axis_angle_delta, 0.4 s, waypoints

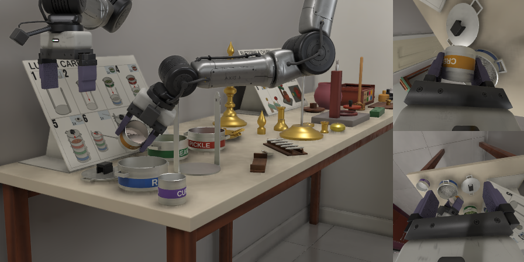R 611 -108 233, 0 0 -100, 3 -100 0, 94. L 460 -71 104, 25 -55 -80, -48 65 -60, 55. Base. Camera 1327 684 331, -82 -55 -18, -56 83 0

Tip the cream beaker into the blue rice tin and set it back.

right position: 0.0 0.0 0.0
left position: 0.2 0.4 0.4; rotation: -0.90 0.43 0.00 15.4; gripper: 5.1
base: 0.0 0.0 0.0
